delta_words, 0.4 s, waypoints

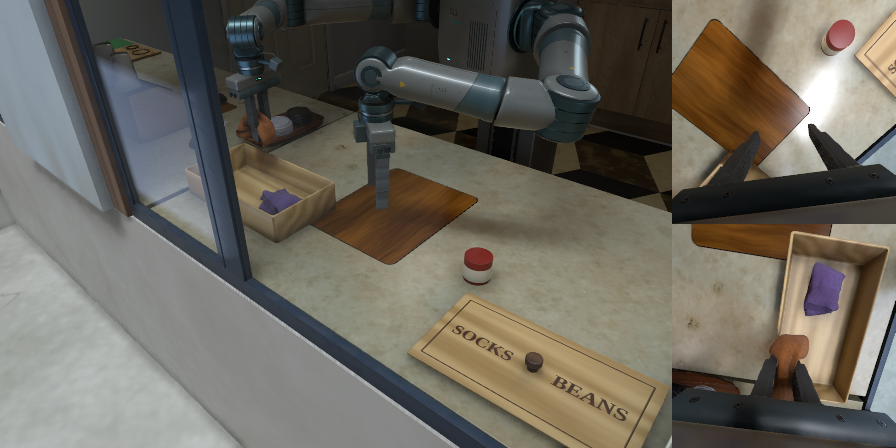R -225 584 1291, 2 100 1, -69 2 -72, 23. L 54 588 984, -1 100 0, 12 0 -99, 88. Base. Camera 726, -3 56 83, 100 6 0

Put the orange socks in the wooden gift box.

R left 78 down 30 near 34 tipleft 1 close 4 L right 101 down 2 near 64 ccw 23 close 9 B500500500
